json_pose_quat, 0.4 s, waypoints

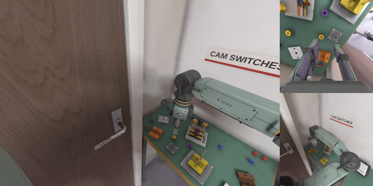R 628 101 117, 0 -1 -100, -98 -19 0, 36. Base. Camera 231 48 547, 70 45 -55, 54 -84 0
{"arm": {"position": [0.628, 0.101, 0.117], "rotation": [0.004, 0.771, -0.637, 0.001], "gripper": 0.036}, "base": [0.000, 0.000, 0.000]}

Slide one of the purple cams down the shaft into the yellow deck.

{"arm": {"position": [0.674, 0.208, 0.080], "rotation": [-0.002, 0.908, -0.419, 0.001]}}
